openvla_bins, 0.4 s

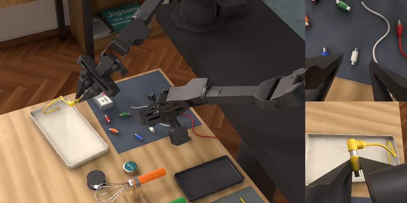R -210 -9 1461, -59 71 38, -66 -70 28, 10. L 7 56 1514, -26 34 91, 88 -31 36, 36. Camera 1876, 3 -74 -67

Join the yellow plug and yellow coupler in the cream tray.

126 174 161 131 131 125 1 128 128 128 128 128 128 138
